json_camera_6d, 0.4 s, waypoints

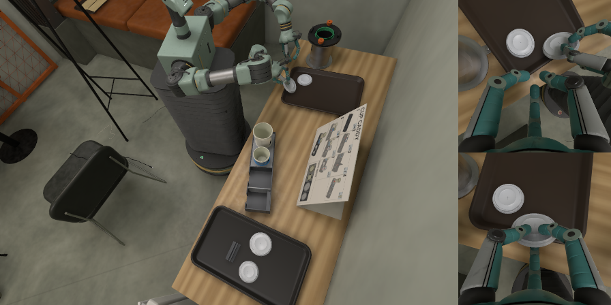R 316 -393 1345, 74 40 54, -49 87 2, 14, tips 0 -15 146, 14 8 145, -13 7 145. L 342 -523 1353, 29 81 52, -48 59 -65, 20, tips 0 18 147, 16 -9 147, -16 -9 146. Base. Camera 1130, -15 -44 -89
{"right": {"position": [0.316, -0.393, 1.345], "rotation": [0.462, 0.280, -0.842, -0.490, 0.871, 0.021], "gripper": 0.014, "thumb": [0.000, -0.015, 0.146], "index": [0.014, 0.008, 0.145], "middle": [-0.013, 0.007, 0.145]}, "left": {"position": [0.342, -0.523, 1.353], "rotation": [0.828, 0.062, -0.557, -0.480, 0.589, -0.650], "gripper": 0.020, "thumb": [0.000, 0.018, 0.147], "index": [0.016, -0.009, 0.147], "middle": [-0.016, -0.009, 0.146]}, "base": [0.000, 0.000, 0.000]}

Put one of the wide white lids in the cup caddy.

{"right": {"position": [0.319, -0.394, 1.342], "rotation": [0.461, 0.280, -0.842, -0.491, 0.871, 0.021], "gripper": 0.012, "thumb": [0.000, -0.015, 0.145], "index": [0.013, 0.007, 0.146], "middle": [-0.011, 0.007, 0.145]}, "left": {"position": [0.342, -0.522, 1.354], "rotation": [0.828, 0.065, -0.557, -0.482, 0.590, -0.647], "gripper": 0.020, "thumb": [0.000, 0.018, 0.146], "index": [0.016, -0.009, 0.147], "middle": [-0.016, -0.009, 0.146]}, "base": [0.000, 0.000, 0.001]}
